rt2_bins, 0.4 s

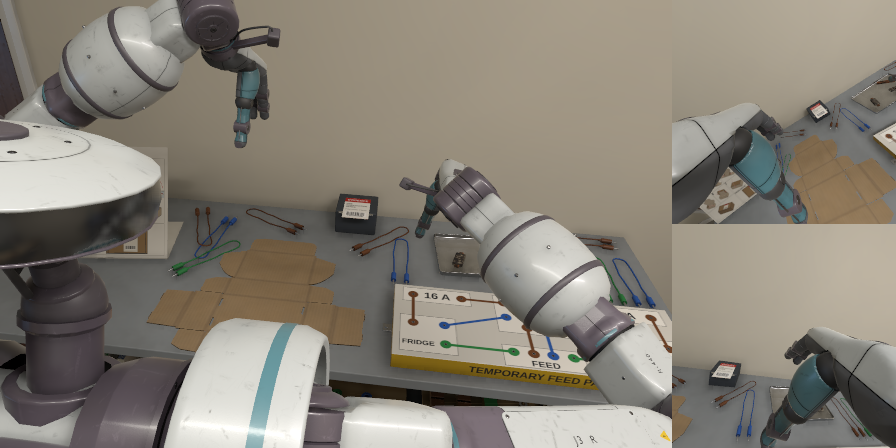R 766 -380 1166, 50 21 -84, 85 -31 42, 119, tips 21 -14 152, 30 130 154, 6 130 155. L 687 -18 1348, 0 0 -100, -100 0 0, 119, tips 22 14 152, 30 -130 154, 6 -130 154. Base. Camera -223 -279 1711, 85 9 -53, 12 -99 3

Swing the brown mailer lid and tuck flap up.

0 126 166 110 111 160 137 0 128 128 128 128 128 128 128 128 128 128 128 128 128 128 128 0 128 128 128 128 128 128 128 128 128 128 128 128
